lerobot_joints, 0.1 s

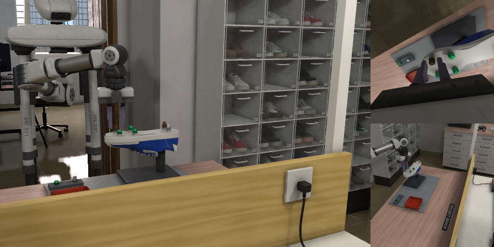R joints 24 107 -82 75 -75 102 -121, 798 161 193, 0 0 -100, 7 100 0, 26. Torso joints 600. Camera 2117 -28 479, -93 30 -21, 30 95 1
{"j1.pos": 23.5, "j2.pos": 107.4, "j3.pos": -81.7, "j4.pos": 75.4, "j5.pos": -75.2, "j6.pos": 102.2, "j7.pos": -121.4, "grip.pos": 23, "t1.pos": 600.4}

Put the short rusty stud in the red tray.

{"j1.pos": 23.8, "j2.pos": 108.8, "j3.pos": -83.5, "j4.pos": 75.7, "j5.pos": -73.5, "j6.pos": 100.7, "j7.pos": -94.2, "grip.pos": 23, "t1.pos": 600.4}
